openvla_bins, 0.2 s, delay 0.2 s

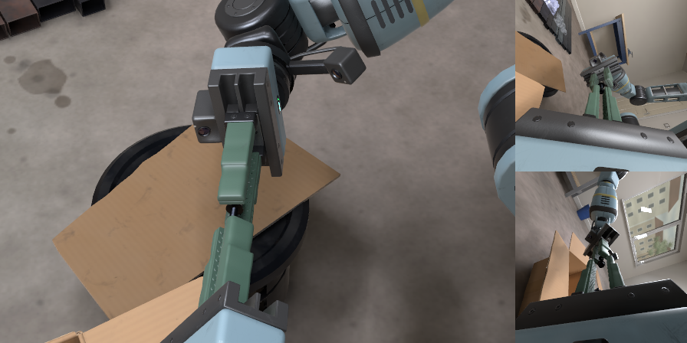R -16 24 665, -10 75 -65, -14 -66 -74, 21. L -19 52 641, 10 -76 65, 50 -52 -69, 8. Camera 889, 1 -65 -76

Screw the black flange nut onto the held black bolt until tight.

128 128 128 138 59 188 49 128 128 128 128 128 128 0
